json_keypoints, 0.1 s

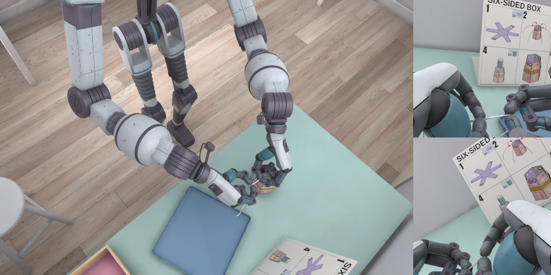R 709 -105 928, 20 85 -49, 95 -29 -11, 0, tips 24 46 133, 28 69 134, 9 55 85. L 708 -69 910, 4 -65 -76, -98 -17 9, 0, tips 24 -50 134, 28 -65 135, 9 -54 83. Base. Camera 880 -490 1932, -34 32 -88, 60 80 6
{"right": {"points": [685.5, -207.1, 987.1, 699.7, -102.5, 929.2, 718.8, -108.2, 927.0], "thumb": [24.2, 46.1, 132.6], "index": [27.6, 69.4, 134.2], "middle": [8.9, 54.9, 85.1]}, "left": {"points": [702.5, 9.2, 1000.7, 698.0, -70.6, 910.7, 717.7, -67.2, 908.9], "thumb": [24.2, -50.0, 133.6], "index": [27.8, -64.6, 135.3], "middle": [8.8, -54.1, 82.8]}, "base": [0.0, 0.0, 0.000]}

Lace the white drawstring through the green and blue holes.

{"right": {"points": [685.6, -207.2, 987.2, 696.0, -101.5, 929.8, 722.5, -109.4, 926.7], "thumb": [24.1, 38.6, 133.4], "index": [26.3, 78.0, 135.1], "middle": [8.9, 54.7, 93.0]}, "left": {"points": [702.5, 9.3, 1000.7, 698.1, -70.6, 910.7, 717.7, -67.1, 908.9], "thumb": [25.0, -56.3, 130.3], "index": [28.7, -58.4, 132.1], "middle": [8.8, -54.0, 80.1]}, "base": [-0.1, 0.0, 0.000]}
